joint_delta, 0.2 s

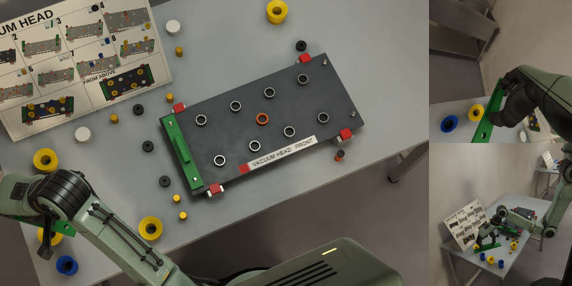R joints -5 5 116 13 -87 -18, 566 109 1019, 0 0 -100, 89 46 0, 58, tips 20 16 148, 31 97 150, 8 89 150, -14 52 67. Torso joints 789. Base. Camera 112 47 2245, 22 -24 -94, -72 -69 1

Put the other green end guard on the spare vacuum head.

R501499502501500500485t502512499i498489499m500499500r500500500 B498500488
